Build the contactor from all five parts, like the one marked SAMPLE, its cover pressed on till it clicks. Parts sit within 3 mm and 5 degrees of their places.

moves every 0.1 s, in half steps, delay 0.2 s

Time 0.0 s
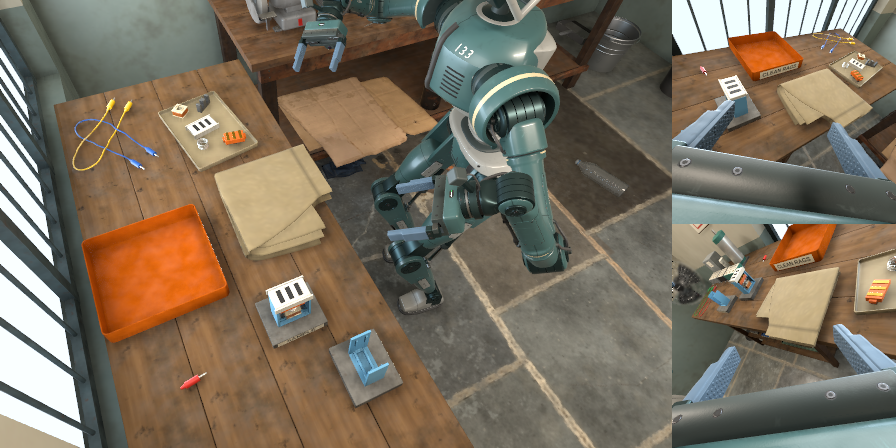C555 R496687506474546415418536545110e547699606 L535675381414548518523505597110e625709379

hold
R500494500 L500494500
R500480500e500482500 L500480500e498480499
R500464500e500464500 L500464500e500464500
R500454500e500454500 L500452500e501454498
R500454500e498456499 L500454500e499454497
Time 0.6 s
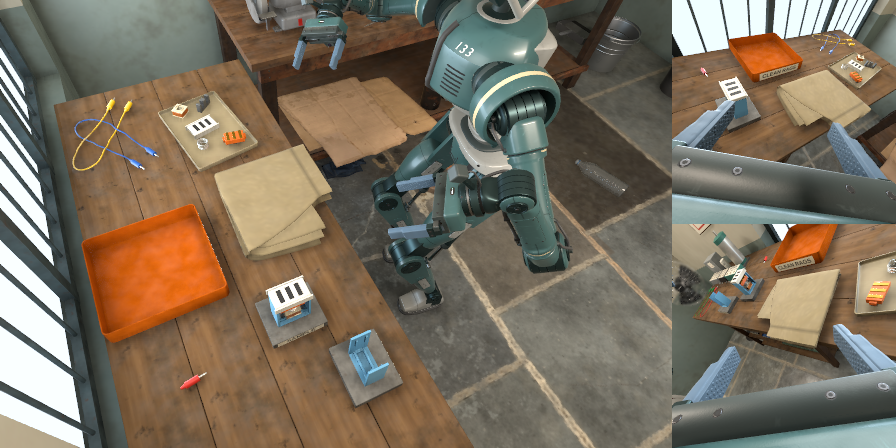C555 R495683506474546415418536545110e547695606 L535670380414548518523505597110e624705379

R500460500e500458500 L500460500e499460502
R500474500e506466501 L500474500e502472508
hold
hold
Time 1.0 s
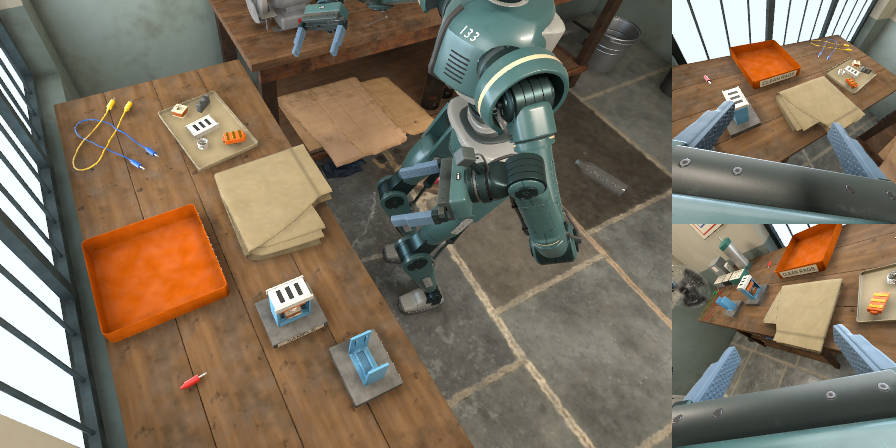C555 R495675506474546415418536545110e547688606 L535662380414548518523505597110e624698379

hold
hold
hold
B501501502
B505503509
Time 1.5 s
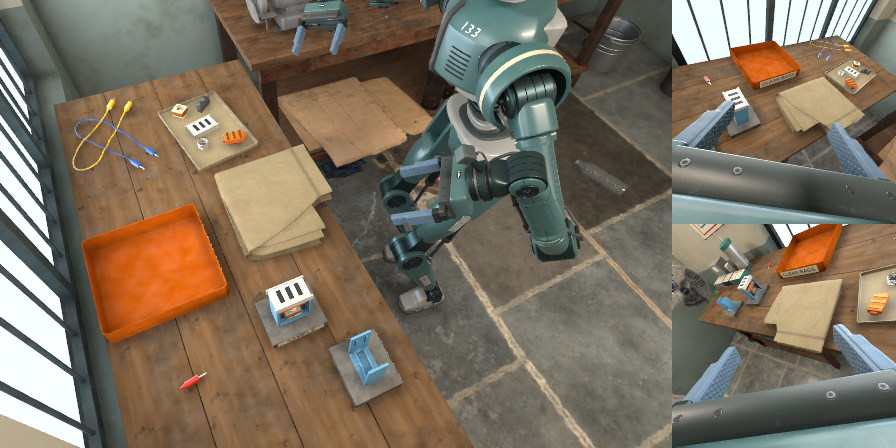C555 R495674506474547415418536545110e547686606 L535662381414548518523505597110e625696379

B512507520
B519512533
B526517545
B531521555
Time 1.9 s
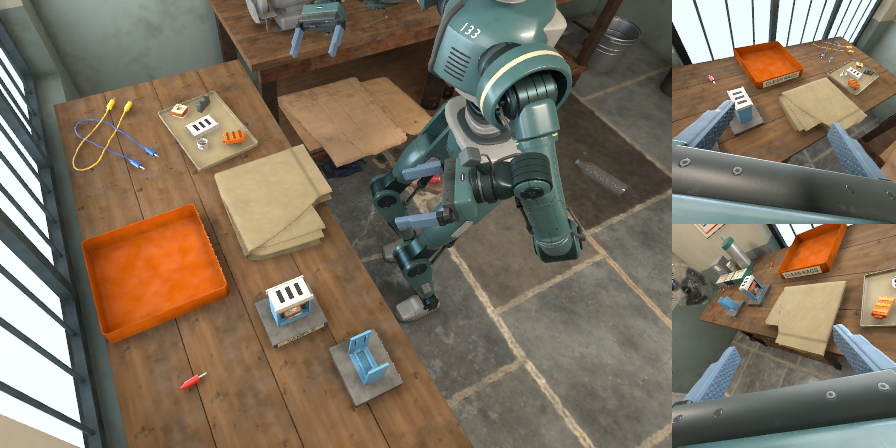C555 R494674501476546415417536543110e542686603 L536662377414548516520505598110e626696378

B535524563
B539527570
B542529575
B543530578
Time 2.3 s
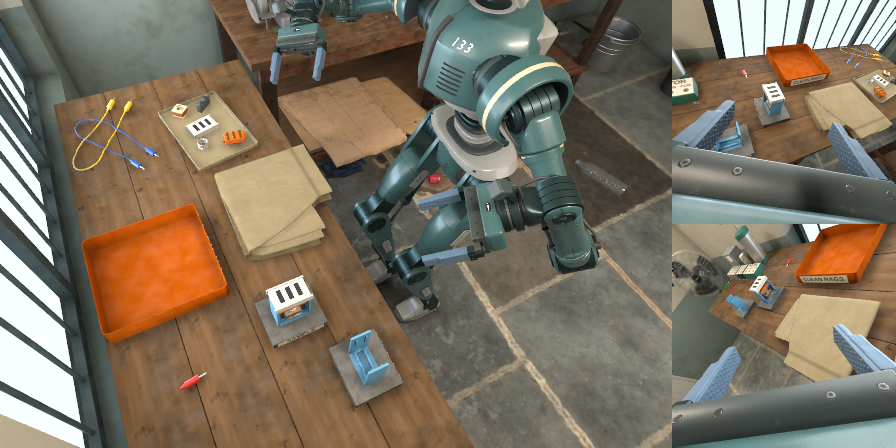C555 R483674473490546412411536529110e516686580 L545662357412548502505505600110e633696372

B543531579
B542530577
B540528573
B537526568
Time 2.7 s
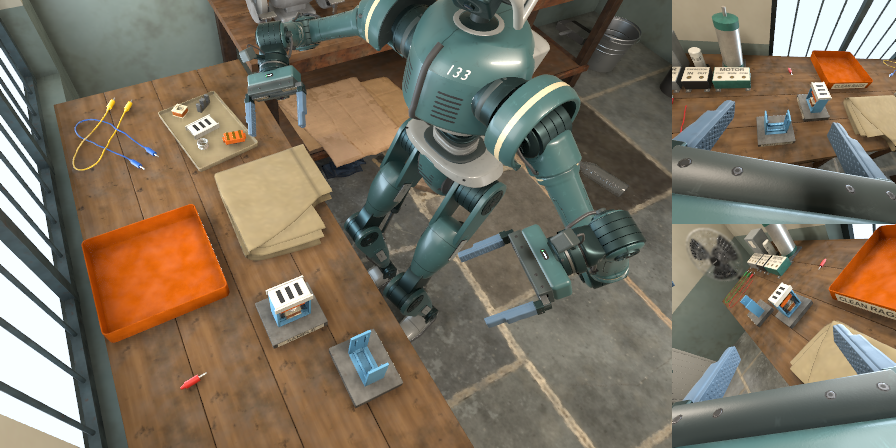C555 R477674428510546412407536508110e484686541 L563662329414548482482505598110e646696364

B534523561
B529520552
B524516542
B517511530
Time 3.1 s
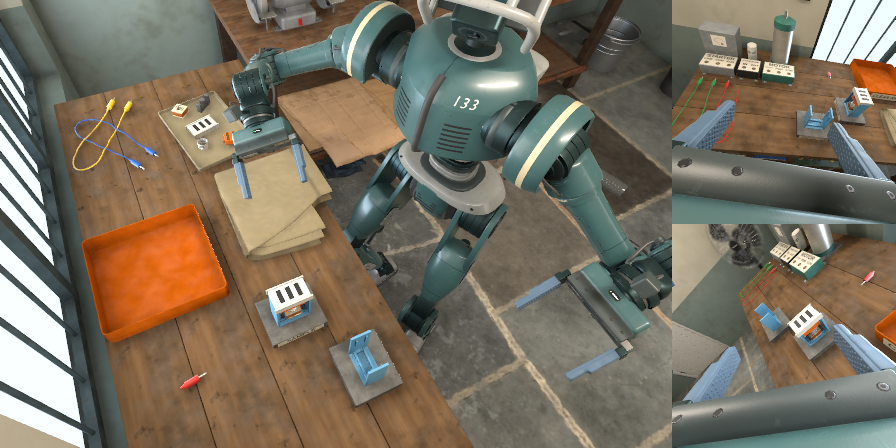C555 R480674388528547416407536489110e464686500 L585662309420548465462505593110e658696361

B510506518
hold
hold
hold
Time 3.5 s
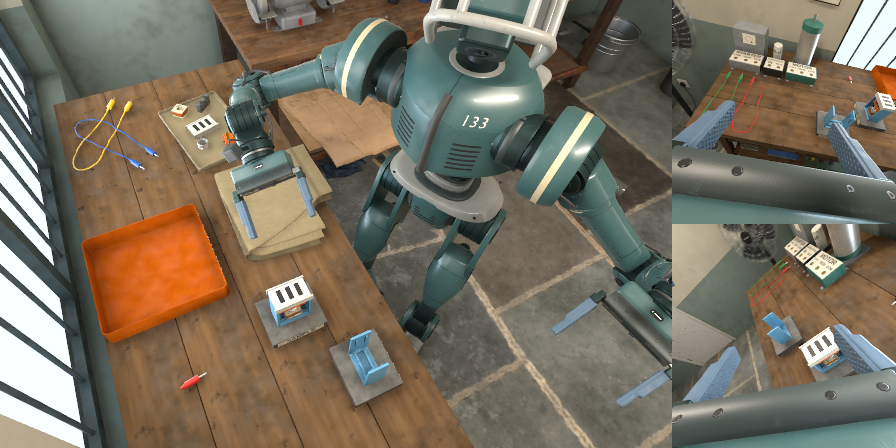C555 R484674369536547419409536480110e457686479 L596662301424548457453505588110e665696360

hold
hold
E496500
E478501
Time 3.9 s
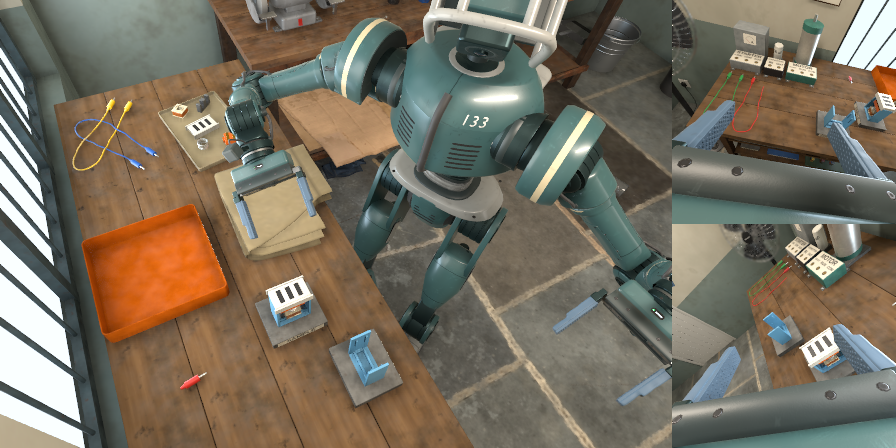C555 R484674370536546419409536480110e457686480 L596662302424548457453505588110e665696360

E448503
E413506
E386508
E371508
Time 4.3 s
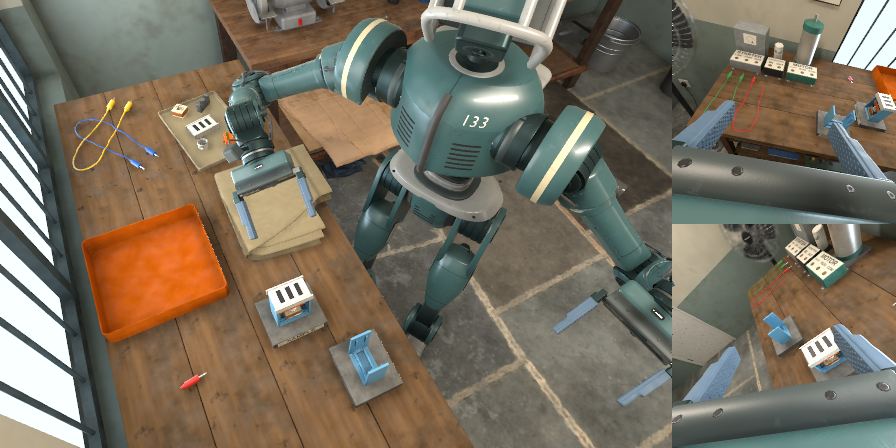C555 R484674370536546419409536480110e457686479 L596662301424548457453505588110e665696360

E372508
E390507
E421505
hold
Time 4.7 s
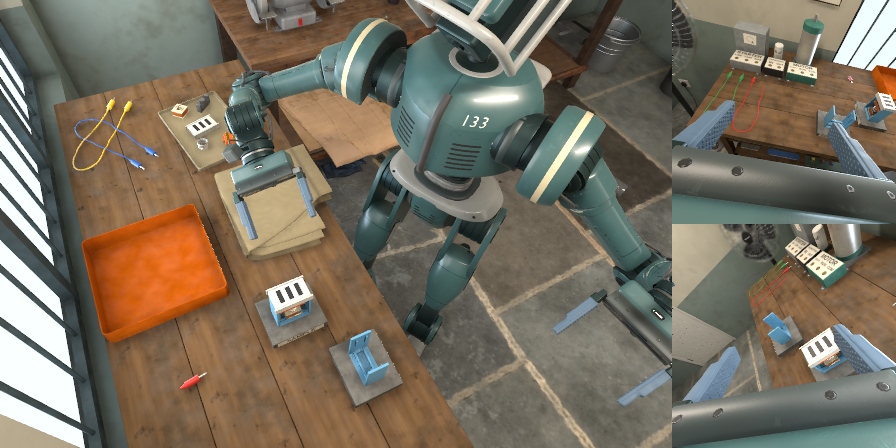C555 R484674370536546419409536480110e457686479 L596662301424548457453505588110e665696360

hold
hold
hold
hold
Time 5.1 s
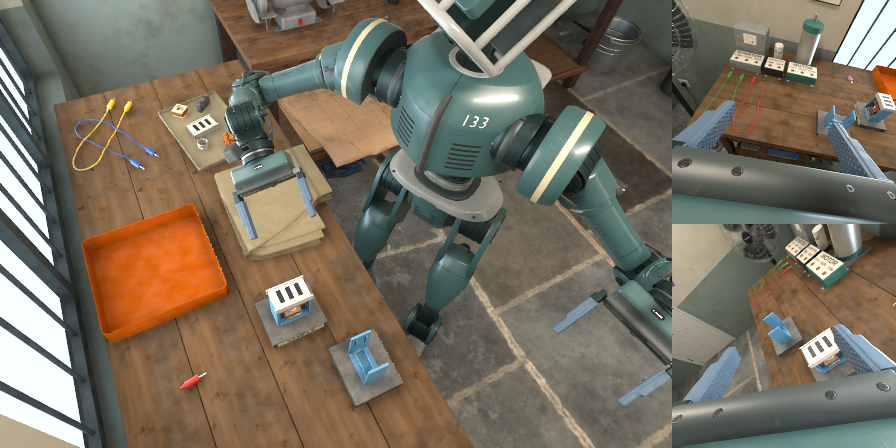C555 R484674370536546419409536480110e457686479 L596662301424548457453505588110e665696360

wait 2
R498502499
R494508500505504498500
R480522501514508492500e494486504
R463538503524516488500e490476509
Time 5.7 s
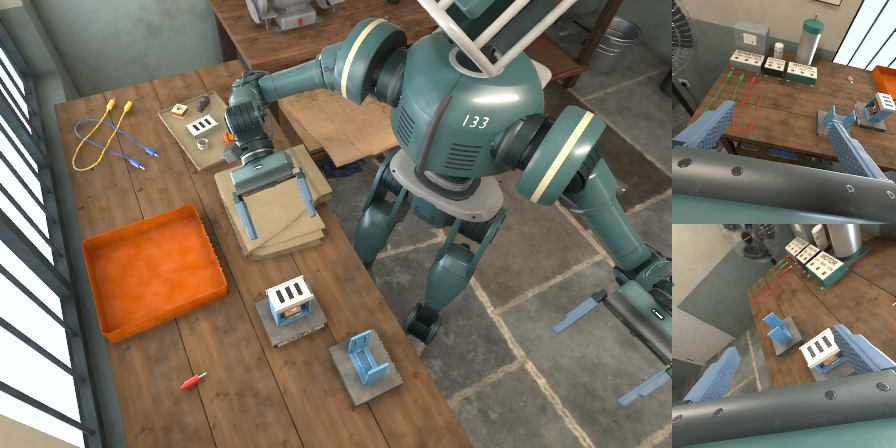C555 R484675370536547419409536481110e457686479 L596662301424548457453505588110e665696360

R445554509534526483500e487468512
R426568519543536478500e485458518
R404580532549546473500e484450524
R385588550556560472500e486442527
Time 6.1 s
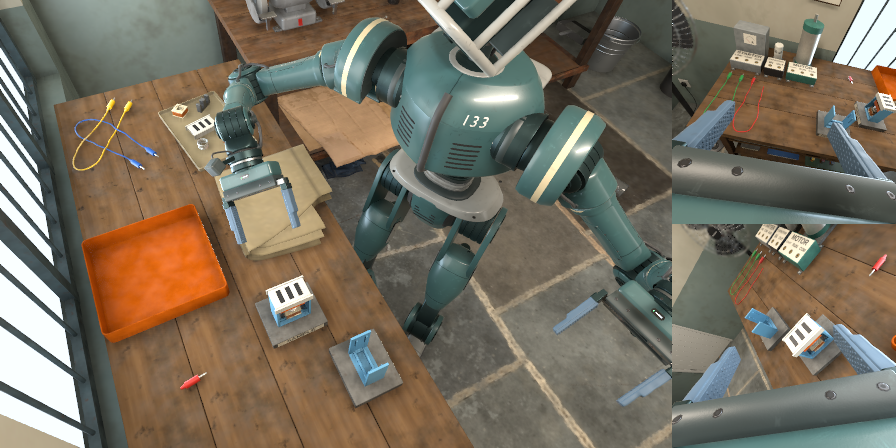C555 R473686372528562427413549508110e455679482 L596662301424548457453505588110e665696360

R365590575558574471500e490438533
R349586605560586471500e494434538
R339580638557598473500e501434543
R334568672556610476500e509434550
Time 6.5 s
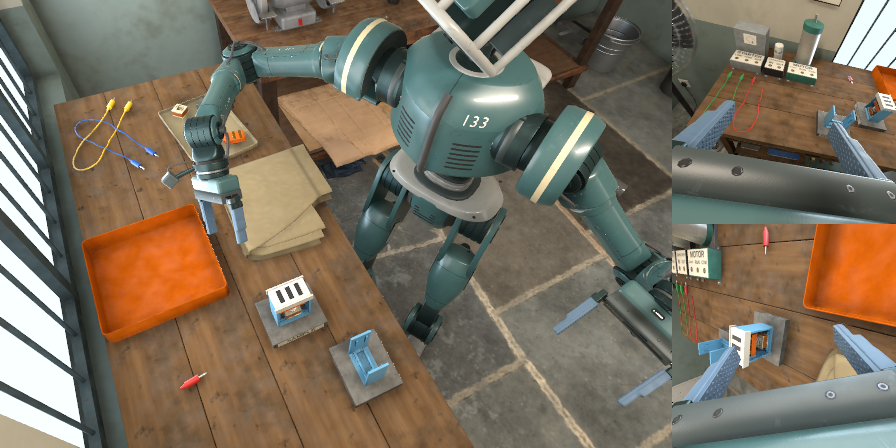C555 R449703384514582444439552560110e453670487 L596662301424548457453505588110e665696360

R344552704552618481500e514434552
R360534729546624485500e524442556
R381520752540630490500
R414510760537628493500
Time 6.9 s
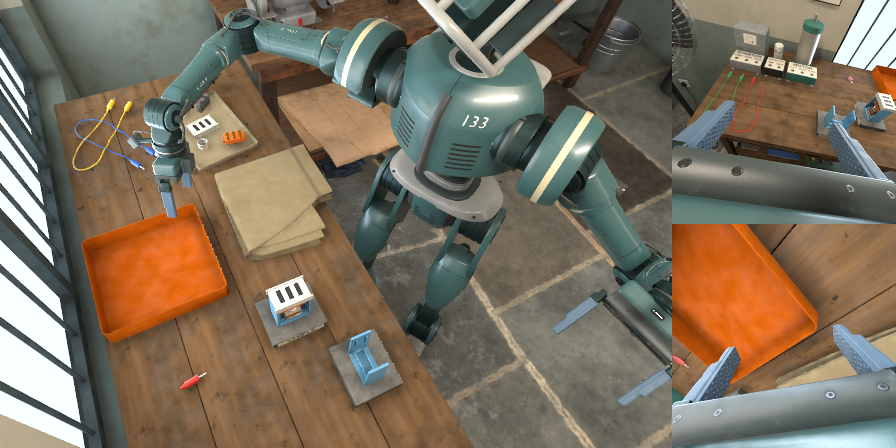C555 R411717429495598481528519594110e456652500 L596662301424548457453505588110e665696360

R447500760533624498500e537460555
R476494750530616501500e542474552 Le501502496
R504490728525606501500e544482549
R523490699521594501500e538486540
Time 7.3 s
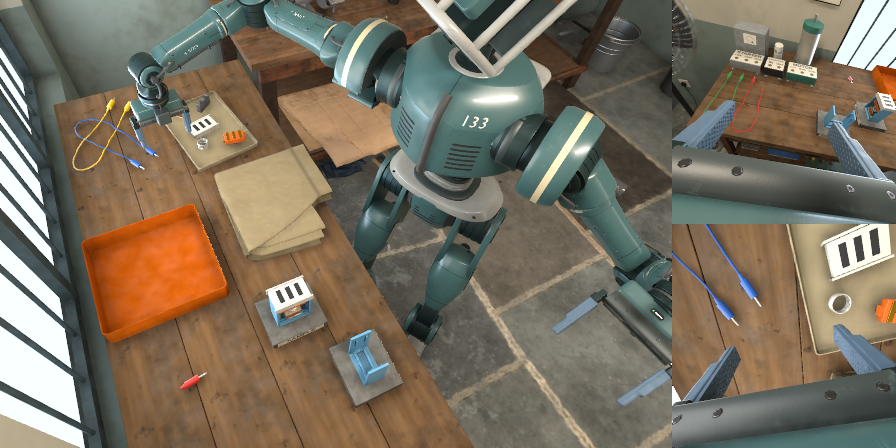C555 R398718477495600508589501546110e462645509 L596662301424548457453505588110e665696360

R533494667519578501500e535492532
R537494629515562501500e529494526
R531496593510546502500e523496519
R522498555508528501500e513500511
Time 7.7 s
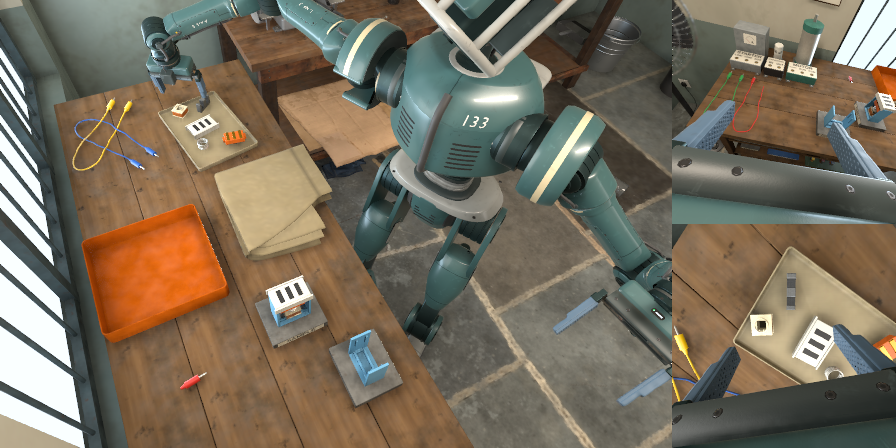C555 R403716518505597523598499481110e470642518 L596662301424548457453505588110e665696360

R509500522504512500500
R502500505
R500500500
hold
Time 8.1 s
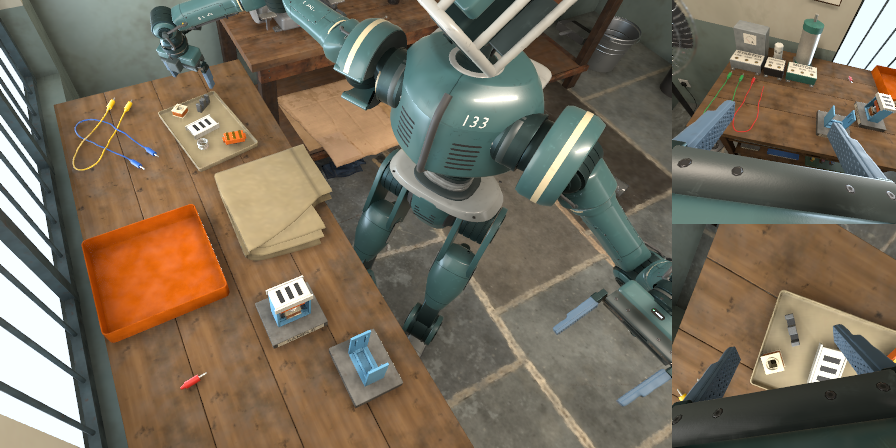C555 R406716528509596526593501464110e473642521 L596662301424548457453505588110e665696360

R498500499500500500460
R503506499500500500460
R506516500500500500460
R508522501500498500460
R506524500500498500460
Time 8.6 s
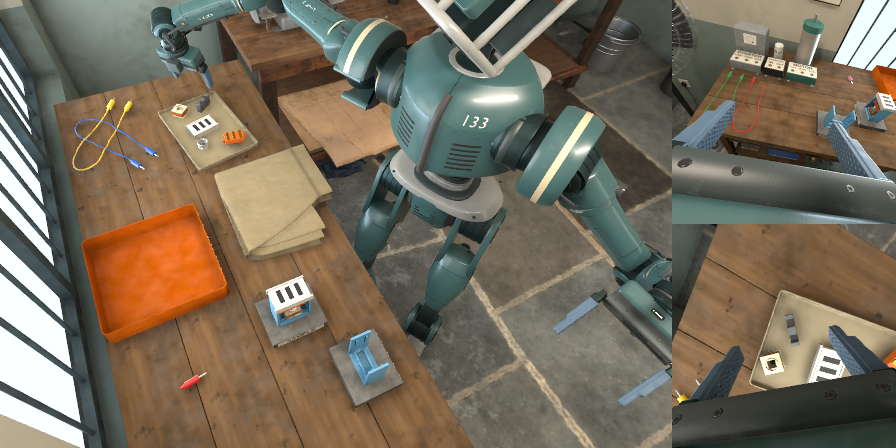C555 R407717528509596526593501464096e473642521 L596662301424548457453505588110e665696360

R507526503500500500460
R506526502500500500460
R504524500500498500466
R503524499
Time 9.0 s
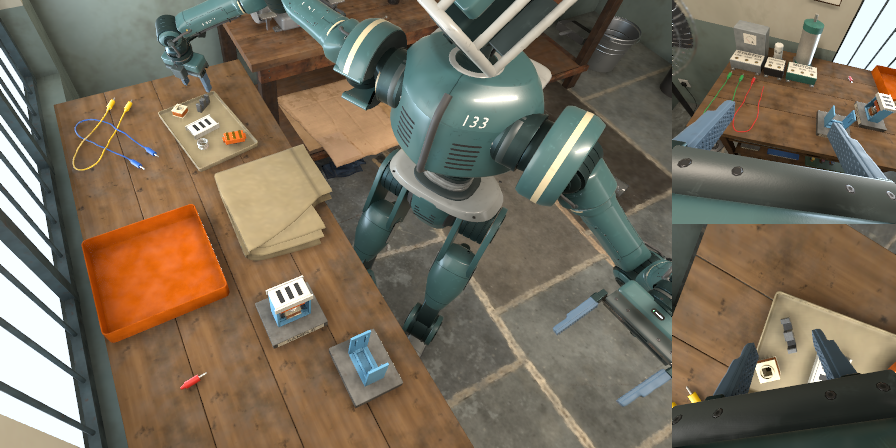C555 R409722528509596526593501464060e473642521 L596662301424548457453505588110e665696360

R502526501
R502524501
R500518500
hold
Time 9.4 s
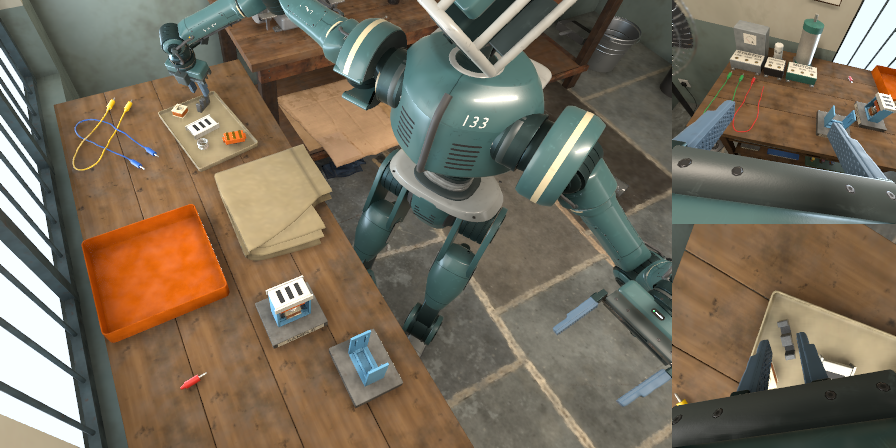C555 R409728528509596526594501465031e472642520 L596662301424548457453505588110e665696360

hold
hold
R500516500
R503532499
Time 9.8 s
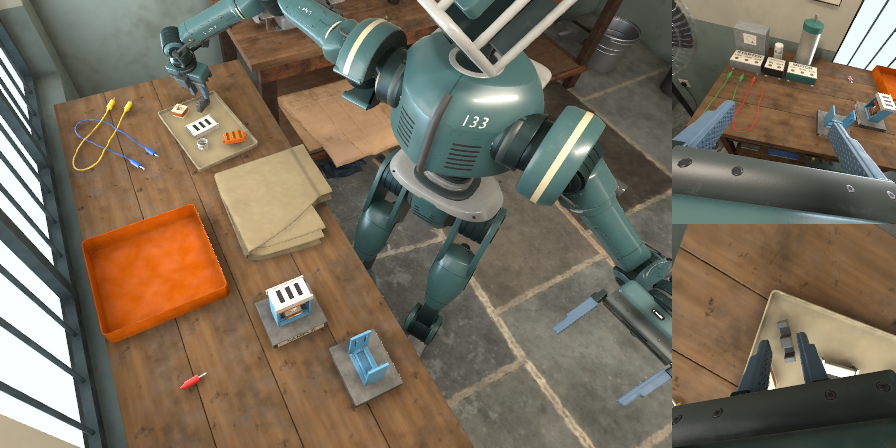C555 R409729528509596526594501465031e472643520 L596662301424548457453505588110e665696360

R503536499499500497500
R500528500
R500516500500500500500
hold
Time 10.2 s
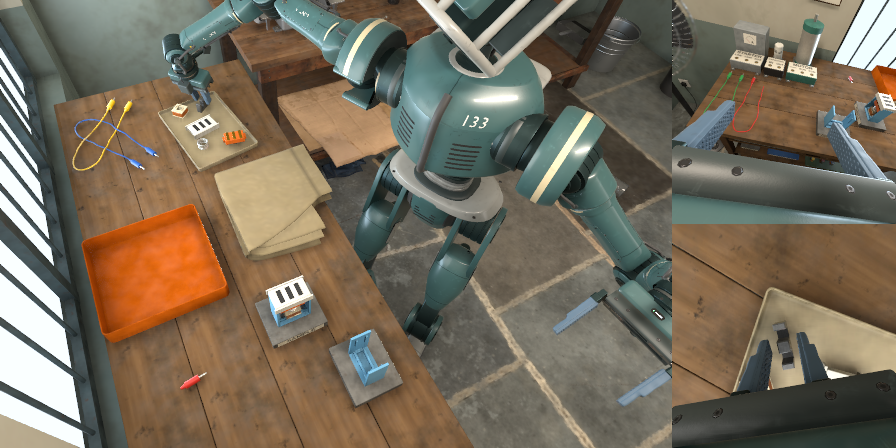C555 R410735528510596525594500465031e470644518 L596662301424548457453505588110e665696360

hold
hold
R498500499500500500469
hold
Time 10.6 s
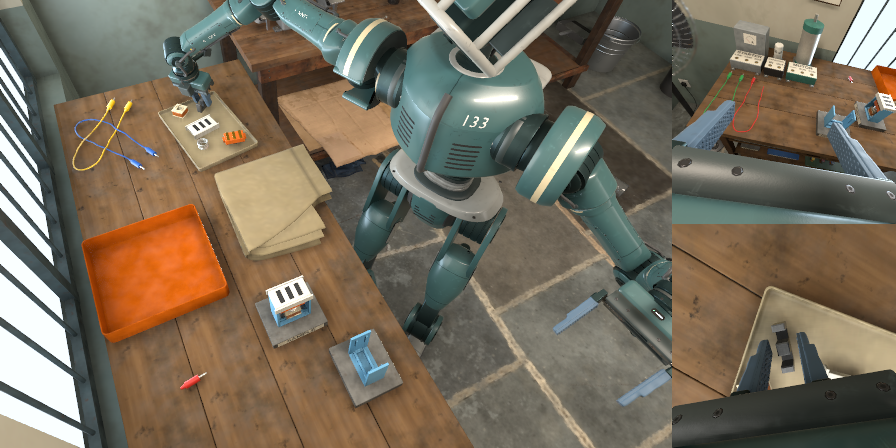C555 R410737528510596525594500465031e469645517 L596662301424548457453505588110e665696360

R500500500
hold
hold
hold
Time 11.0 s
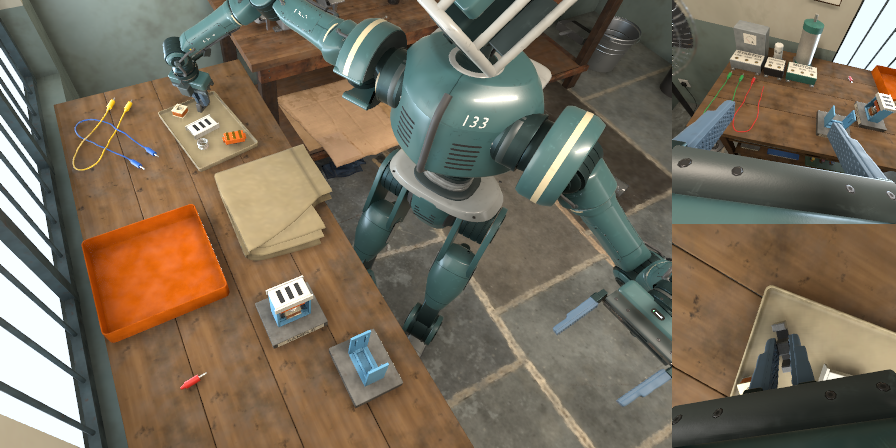C555 R409737528510596525594500465014e469645517 L596662301424548457453505588110e665696360

R500496500
R500476500
R500450500500496500500
R500416500500482500500e537482531
R498390493500464500500e548480537
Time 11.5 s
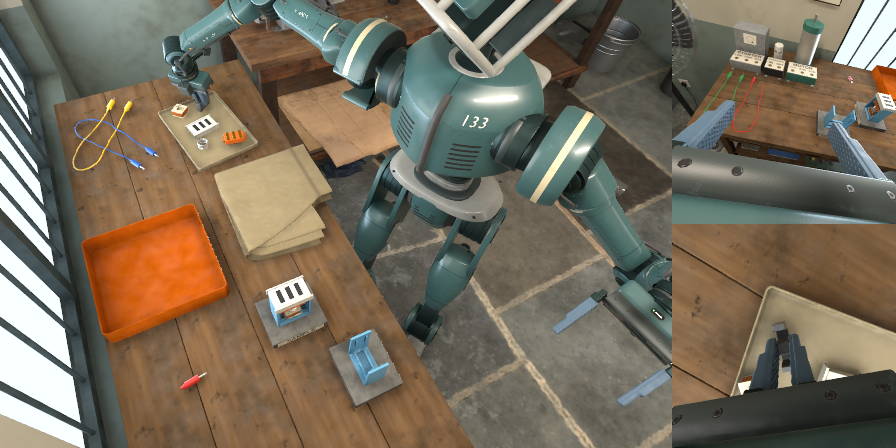C555 R409735528510596525594500465013e469644518 L596662301424548457453505588110e665696360

R504378478500452500500
R513384460501444498500
R526404431501438498500
R536430405500436500500
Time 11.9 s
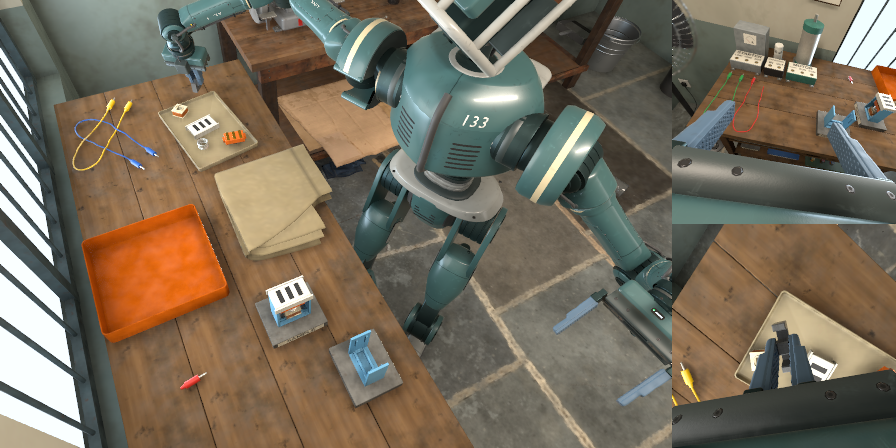C555 R409713526503596527599501487013e479639525 L596662302424548457453505588110e665696360

R543464386500438500500e529494515
R546488378499438497500
R546500374499438497500
R544502371499438497500
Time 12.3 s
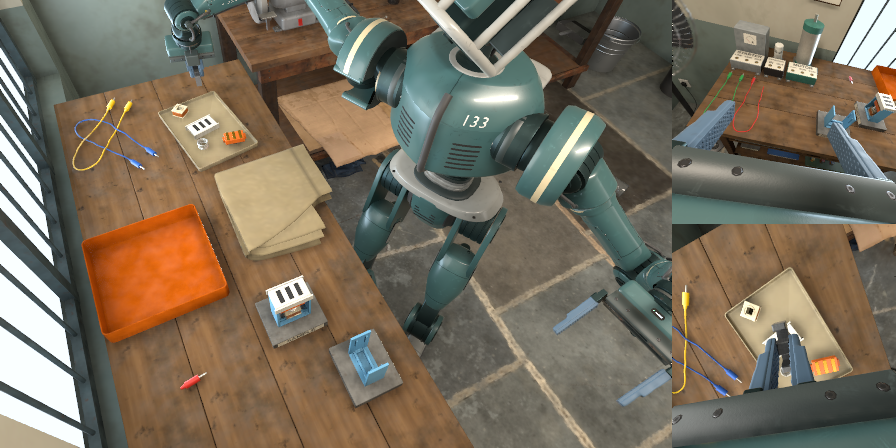C555 R418697505489596526593501538013e488635529 L597662301424548457453505588110e665696360

R543502369498438499500e475514488
R541502368498440499500
R540502367498442499500
R537502369501444498500
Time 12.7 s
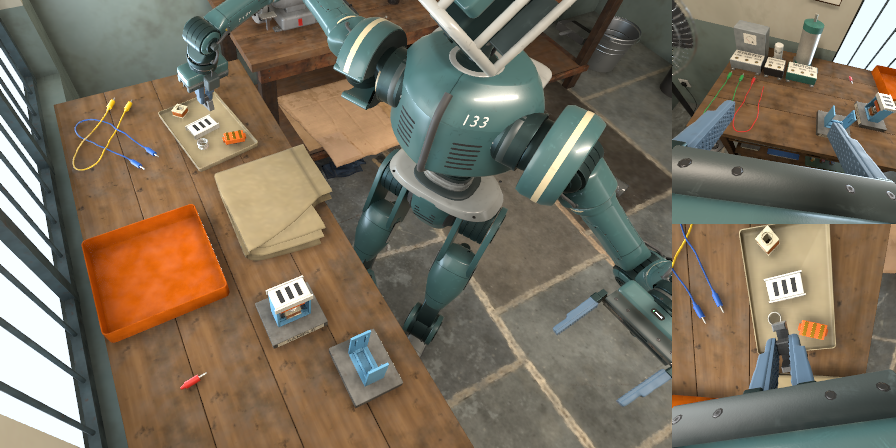C555 R426697481480596520570500571013e485636528 L596662301424548457453505588110e665696360

R537502369501446498500
R539502369498448499500
R541500368498450499500
R543500369500452500500
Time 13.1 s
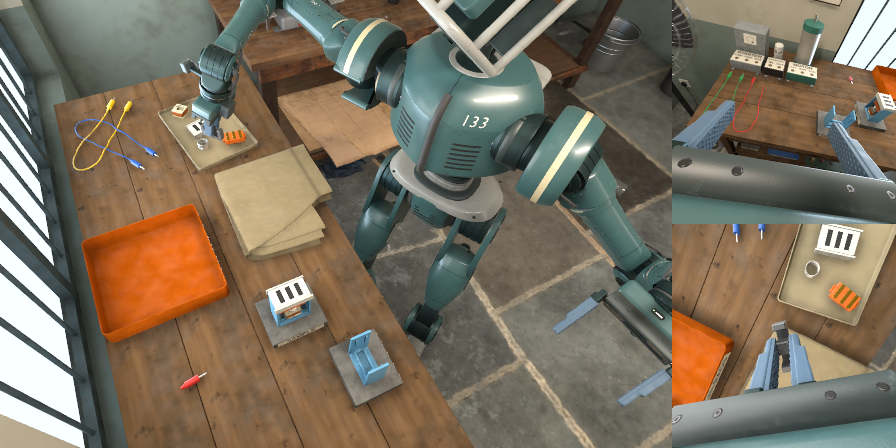C555 R435697453474596510535499594013e471640519 L596662301424548457453505588110e665696360

R550500374500452500500
R558500376500452500500
R568500382498454499500e451530387
R575500387498454499500
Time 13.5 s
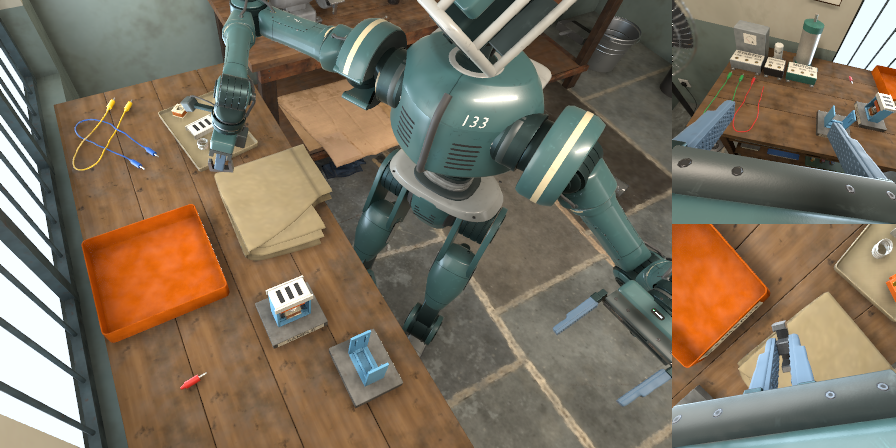C555 R444698425472596500499500600013e456649501 L596662301424548457453505588110e665696360

R583500393500452500500
R589500399500450500500
R592500398498448499500
R592500398499446497500
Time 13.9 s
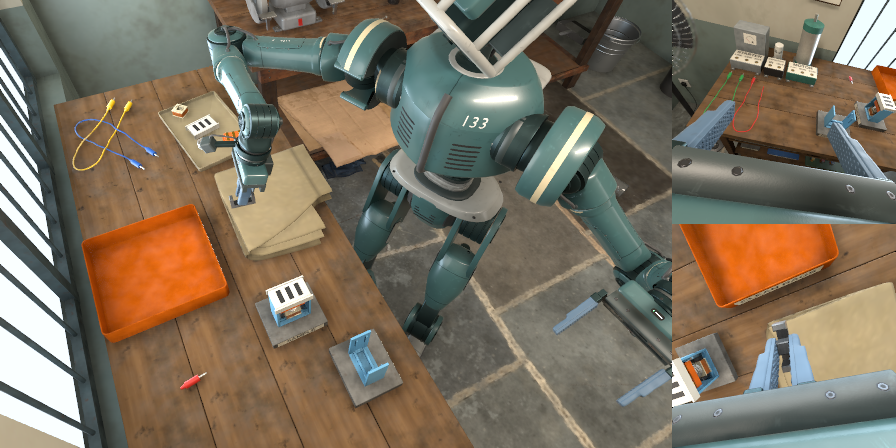C555 R460698401474596491465500594013e446656476 L596662301424548457453505588110e665696359

R592500398501444498500
R592498398500440500500
R592498398498438499500
R591500395498438499500e535496396
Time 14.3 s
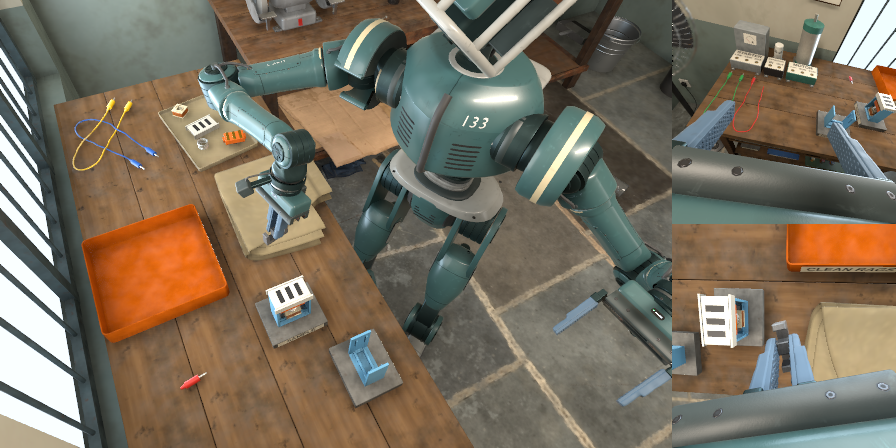C555 R480698380480596482431500572013e447660449 L596662301424548457453505588110e665696359

R585500393498438499500
R583500393498436499500
R584498391499436497500
R582500392499436497500
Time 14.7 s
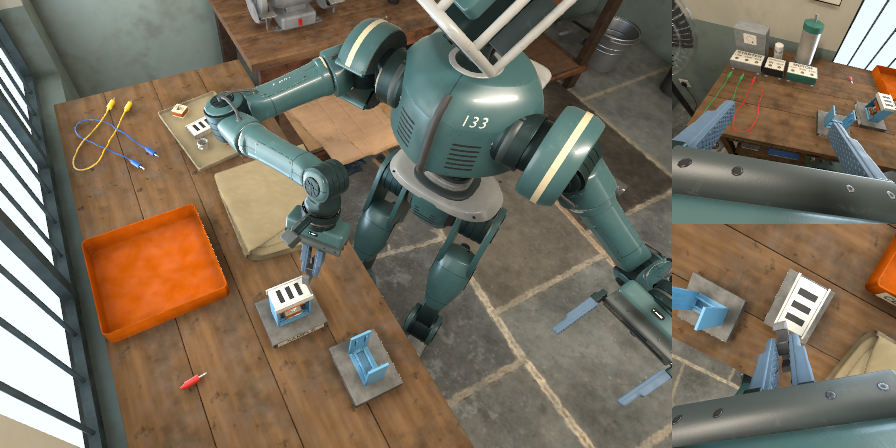C555 R499698357490596475406499534013e454660426 L596662301424548457453505588110e665696359

R577508392498436499500
R572520399498438499500
R554536426498448499500
R532548456498462499500
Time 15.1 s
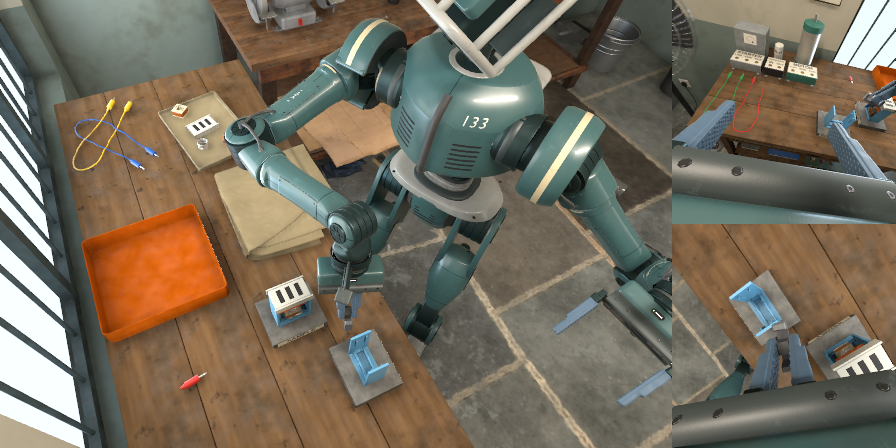C555 R517698334504596474401500487013e468659407 L596662301424548457453505588110e665696359

R512534481498478499500
hold
R497502501
hold
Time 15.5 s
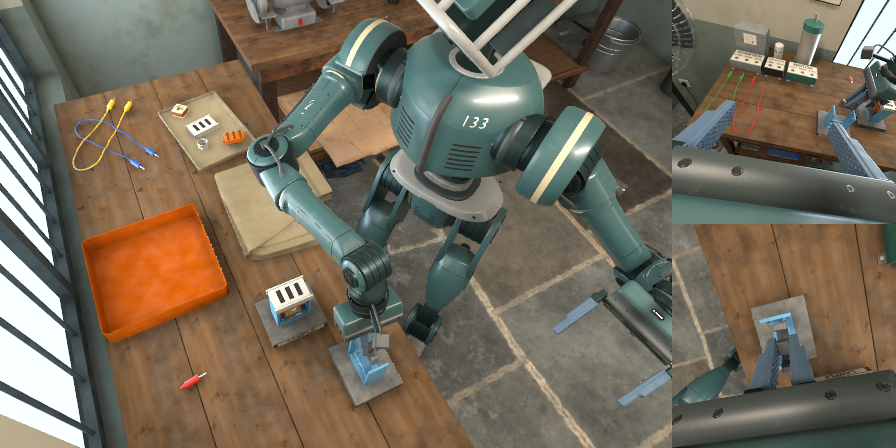C555 R525706323511596475409500458013e477661399 L596662301424548457453505588110e665696359

hold
hold
R506518507
R512538513499498497500
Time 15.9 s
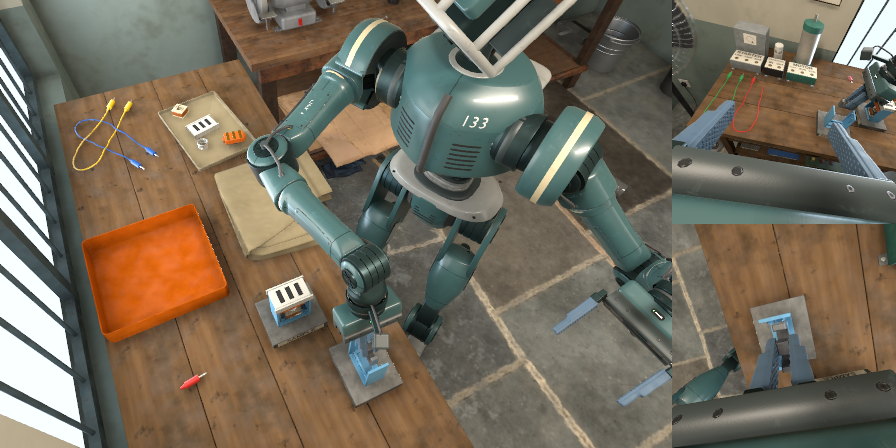C555 R525706323511596475409500458013e477662399 L596662301424548457453505588110e665696359

R508562512
R502574505500500500500
R497572501
R500558500
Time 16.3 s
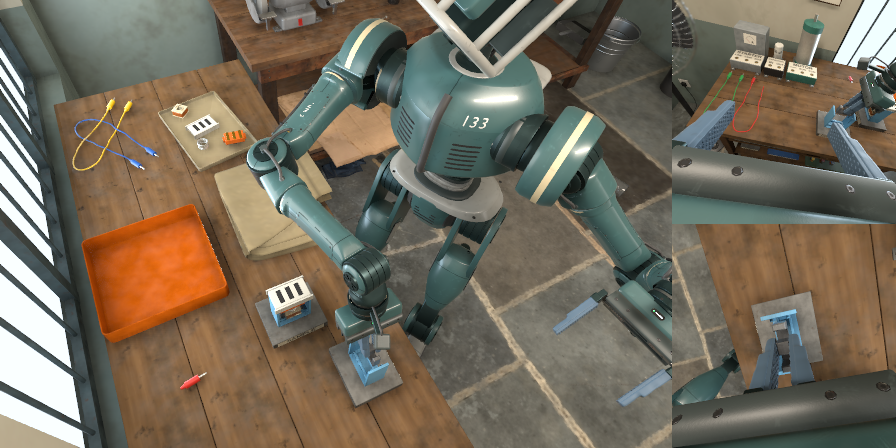C555 R527714325513596475410501457013e477666401 L596662301424548457453505588110e665696359

R500532500
hold
hold
hold
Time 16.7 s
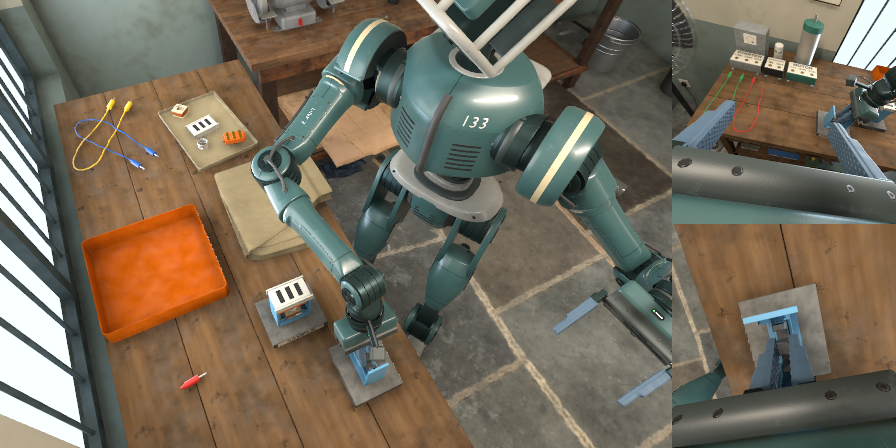C555 R527726325512596475409500457013e478672402 L596662301424548457453505588110e665696359

hold
R500508500
R500518500
R502524501500498500500
R500520500
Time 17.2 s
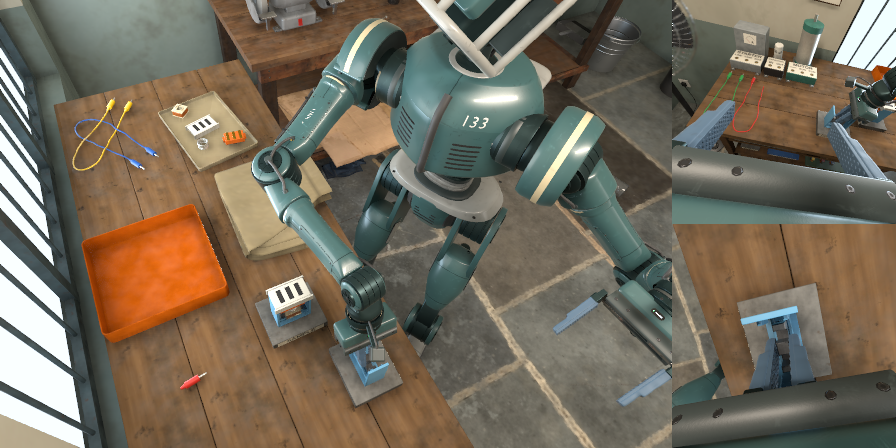C555 R527728325512596475409500457013e478672402 L596662301424548457453505588110e665696359

R500512500
hold
hold
R500502500500500500511
